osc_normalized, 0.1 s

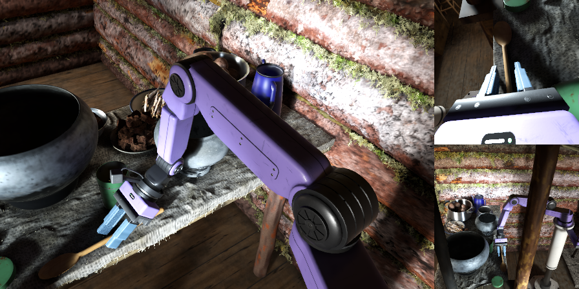R 496 134 19, -4 77 -63, 100 6 0, 35. Camera -17 235 701, 61 -46 -65, -58 -82 4

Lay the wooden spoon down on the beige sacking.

[0.000, 0.000, 0.000, 0.000, 0.000, 0.000, 0.25]
